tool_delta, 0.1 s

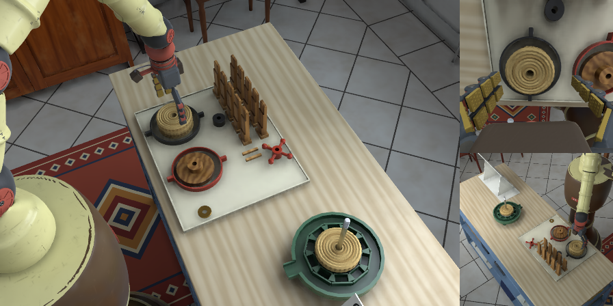R -217 1056 942, 1 100 -1, 47 -1 -88, 122. Base. Camera 1163, -4 81 59, 100 5 0

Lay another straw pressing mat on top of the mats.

R500486512501500500500 B500500500
